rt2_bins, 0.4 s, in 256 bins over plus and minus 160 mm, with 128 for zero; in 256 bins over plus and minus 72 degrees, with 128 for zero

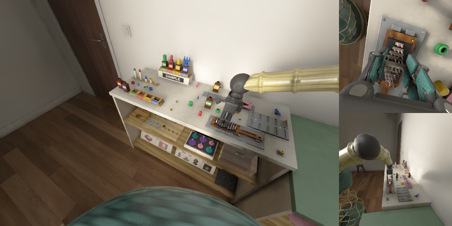R 652 -209 58, 1 0 -100, 94 -34 1, 43. Base. Head 10 45. Camera 131 12 592, 69 12 -71, 17 -99 0

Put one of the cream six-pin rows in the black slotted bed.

0 128 128 126 128 128 128 176 128 128 128 128 128
